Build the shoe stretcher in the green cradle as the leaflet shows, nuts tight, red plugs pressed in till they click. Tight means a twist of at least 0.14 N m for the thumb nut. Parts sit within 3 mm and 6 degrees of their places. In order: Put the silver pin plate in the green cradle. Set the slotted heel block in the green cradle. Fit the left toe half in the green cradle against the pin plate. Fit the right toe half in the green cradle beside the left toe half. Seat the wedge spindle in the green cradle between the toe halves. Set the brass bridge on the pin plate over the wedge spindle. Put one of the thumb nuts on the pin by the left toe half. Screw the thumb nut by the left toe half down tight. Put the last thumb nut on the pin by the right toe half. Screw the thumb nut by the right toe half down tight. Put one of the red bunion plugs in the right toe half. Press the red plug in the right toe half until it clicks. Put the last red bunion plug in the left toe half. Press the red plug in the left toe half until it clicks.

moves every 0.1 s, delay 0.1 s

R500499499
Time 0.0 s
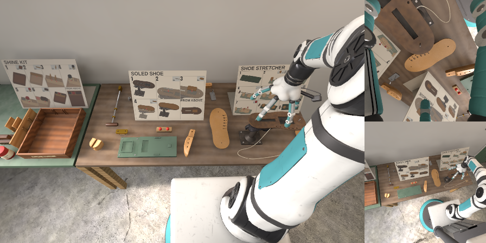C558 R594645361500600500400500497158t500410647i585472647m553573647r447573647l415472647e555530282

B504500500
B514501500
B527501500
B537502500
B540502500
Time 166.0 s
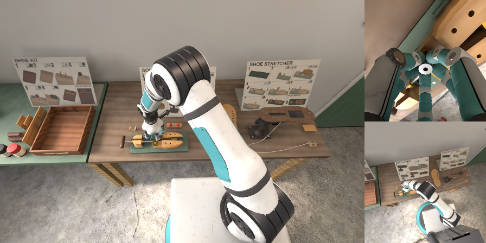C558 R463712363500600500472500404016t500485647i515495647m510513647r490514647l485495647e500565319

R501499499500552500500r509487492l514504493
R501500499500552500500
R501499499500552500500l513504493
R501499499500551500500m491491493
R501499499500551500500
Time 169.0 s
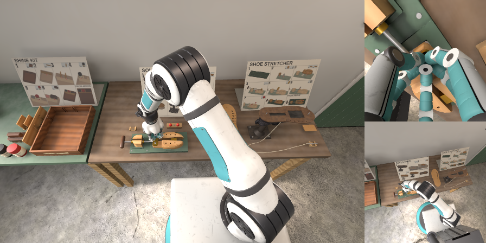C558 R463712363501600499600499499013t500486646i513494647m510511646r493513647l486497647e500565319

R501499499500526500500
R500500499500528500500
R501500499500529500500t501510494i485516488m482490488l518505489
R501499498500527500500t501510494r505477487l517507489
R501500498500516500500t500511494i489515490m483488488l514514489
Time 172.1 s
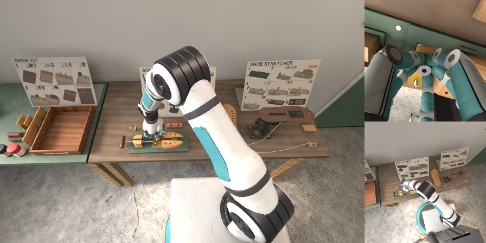C558 R464712364500600500582500443017t500484645i514498647m509513647r493517648l485490647e500565319

Rt500497500i504499499m502505499l497498499
Rt500498500m502503499
Rt500499501i503498501m501502501r498501500l498502501
Rt500498501i503497501m501500501r498499500l498504501
Rm501500501r499498500
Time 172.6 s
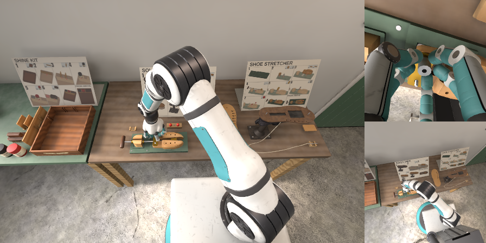C558 R464713364500600500582500443025t500481645i518496646m511517646r489519647l481489646e500565319

Rl499503500
hold
Rt500500501r500499500
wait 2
R500488498
R501477497500499500500t500499500i501499500m501501500r499501500l499500500
R506468499500497500500t500498500
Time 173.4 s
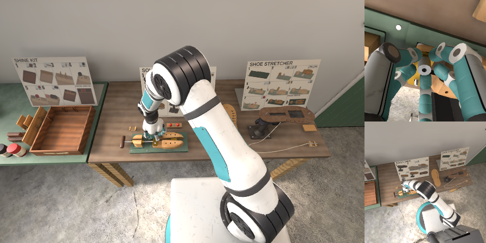C558 R464711364500600500582500443026t500479647i520494647m512517647r488517647l480493647e501564319

R513467502500494500500
R523473506500492500500
R534482509500490500500
R545489515500488500500
R553492520500486500500
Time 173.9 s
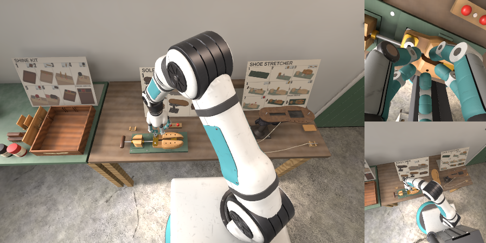C558 R473697366500600500588500453029t500477647i521493647m513518647r487518647l479493647e509554315

R557495523500484500500
R557497524500484500500
R557499524500484499500
R557499525500484499500
R557499525500484499500
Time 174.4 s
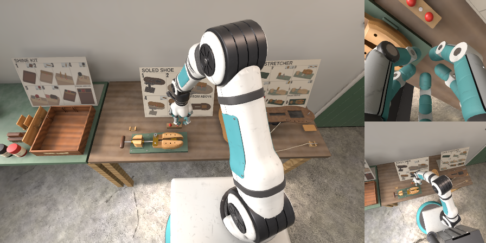C558 R502695379499600500598500480029t500477647i521493647m513518647r487518647l479493647e524552320

R557499525500484500500
R556499525501484500500
R557499524501485499500
R558499523500485499500
R558499521500484500500
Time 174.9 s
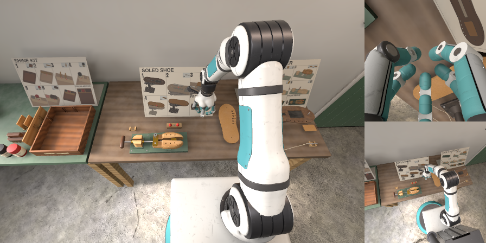C558 R532695393500600500600500509029t500477647i521493647m513518647r487518647l479493647e539555327

R559499518500484500500
R560499516501484499500
R561499513501484499500
R561499511500484499500
R562499508500484500500
